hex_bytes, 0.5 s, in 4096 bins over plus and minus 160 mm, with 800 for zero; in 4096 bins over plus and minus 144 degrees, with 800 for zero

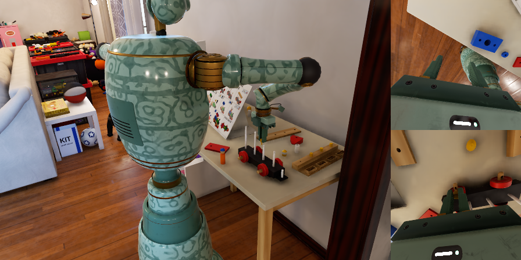R 265 623 1192, 1 100 1, 45 0 -89, 12. L -196 530 1549, 0 100 0, 70 0 -72, 62. Base. Camera 711, -3 43 90, 100 6 0

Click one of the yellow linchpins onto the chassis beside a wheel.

7F67EB8287FE8017F4FFF800800800800800800700800800800
